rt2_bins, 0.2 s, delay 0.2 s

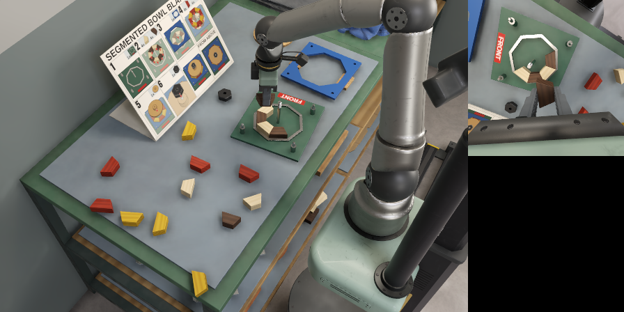R 443 -112 168, 0 1 -100, -53 85 1, 29. Camera -18 739 1162, 34 -50 -80, -84 -55 -1

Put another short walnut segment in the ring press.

0 129 103 103 128 127 127 214
